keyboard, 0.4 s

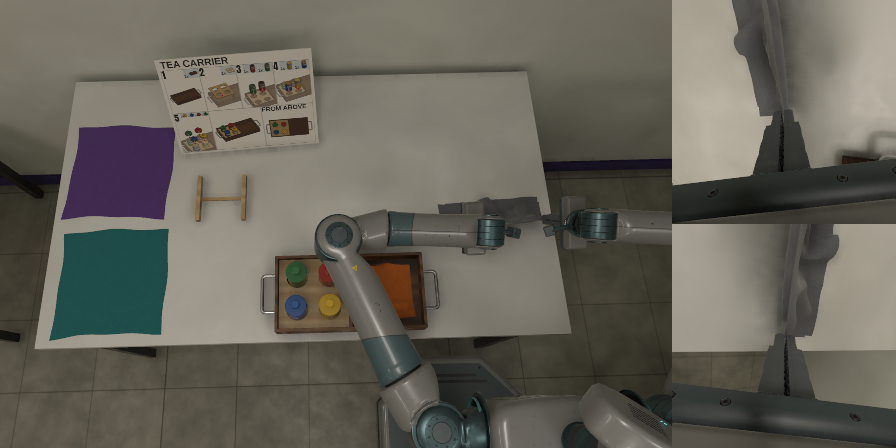R 584 1330 460, -2 93 37, -5 -38 93, 2. L 334 1330 445, -2 93 38, 5 38 -92, 2. Base. Camera 1417, 0 95 32, 100 0 0

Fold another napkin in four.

R> d2 f24 s25 i7 x1 L> d1 f24 s25 i7 x2
